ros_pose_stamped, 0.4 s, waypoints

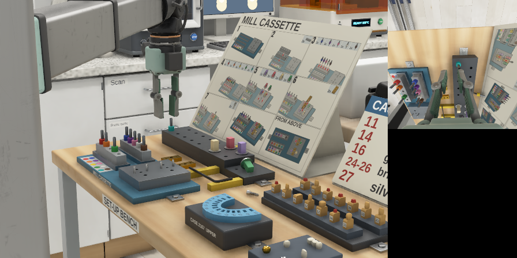R 658 -645 81, 0 0 -100, -1 -100 0, 23. Camera -529 -24 390, 84 -49 -25, -50 -86 -1
pose: {position: {x: 0.6582, y: -0.6454, z: 0.0806}, orientation: {x: -1.000, y: 0.004, z: 0.000, w: 0.001}}
gripper: {position: 0.0230}

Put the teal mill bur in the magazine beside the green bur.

pose: {position: {x: 0.6681, y: -0.6623, z: 0.0480}, orientation: {x: -1.000, y: 0.004, z: 0.000, w: 0.000}}
